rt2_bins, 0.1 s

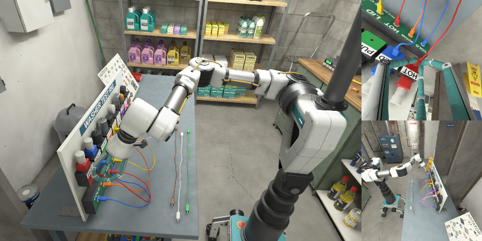R 701 219 205, 47 13 -87, -26 97 0, 5, tips 0 -20 197, 1 1 198, -6 0 200. Base. Camera 395 642 783, 10 -81 -57, -99 -16 6

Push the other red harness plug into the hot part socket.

0 128 128 128 128 128 128 190 128 128 128 128 128 128 128 128 128 128 128 128
